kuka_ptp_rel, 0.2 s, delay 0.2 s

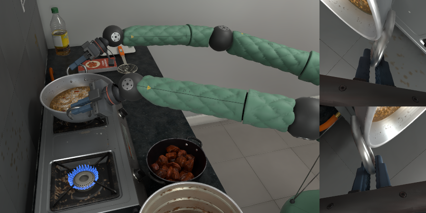R joints 105 40 -99 45 -67 35 -164, 1191 -508 131, 87 24 -44, 1 87 50, 10. L joints 110 -9 -122 34 88 -30 80, 1193 -206 134, 88 -25 -40, 1 87 -50, 10. Torso joints 444. Camera 1139 615 704, -22 -78 -59, -96 27 0

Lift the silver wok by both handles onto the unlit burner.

R: PTP_REL {A1 -0.36, A2 -0.36, A3 0.33, A4 -0.77, A5 0.31, A6 0.16, A7 -0.60}
R: GRIP(0.4)
L: PTP_REL {A1 -0.29, A2 -0.25, A3 0.05, A4 -0.50, A5 0.21, A6 -0.03, A7 -0.40}
L: GRIP(0.0)
